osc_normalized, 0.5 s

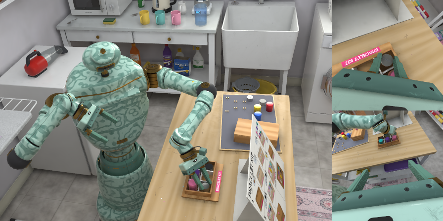R 398 -98 1101, 46 64 -62, 80 -60 -3, 110. L 690 181 910, 64 17 -75, 24 -97 -1, 32. Base. Camera 1510 -267 2013, -74 28 -61, 42 91 -8

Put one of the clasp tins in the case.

[0.000, 0.000, 0.000, 0.000, 0.000, 0.000, -1.00, 0.002, 0.001, -0.021, 0.000, 0.000, 0.000, 0.99, 0.000, 0.000, 0.000]
